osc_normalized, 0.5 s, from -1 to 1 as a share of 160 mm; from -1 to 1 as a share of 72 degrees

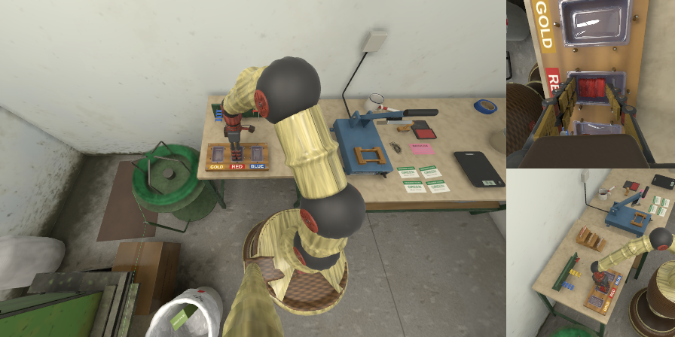R 508 224 843, -17 1 -98, 98 -8 -17, 53. Base. Camera 38 188 1608, 44 -5 -90, -10 -99 0

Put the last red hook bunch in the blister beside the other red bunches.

[0.014, 0.000, 0.042, 0.000, 0.000, 0.000, 0.20, 0.000, 0.000, 0.000]
